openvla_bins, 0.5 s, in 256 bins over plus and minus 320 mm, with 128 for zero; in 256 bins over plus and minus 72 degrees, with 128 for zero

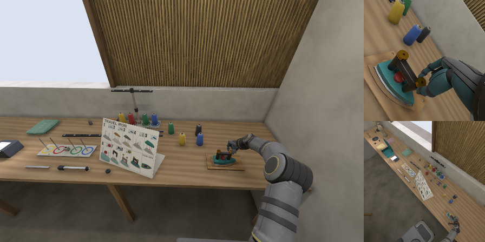R 311 193 876, 0 80 60, -23 -58 78, 9, tips 6 23 105, 19 52 106, 6 37 59. Base. Camera 1575, 0 -81 -59

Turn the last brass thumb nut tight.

128 128 128 128 128 128 46 127 121 130 126 136 130 128 128 128 128 128 128
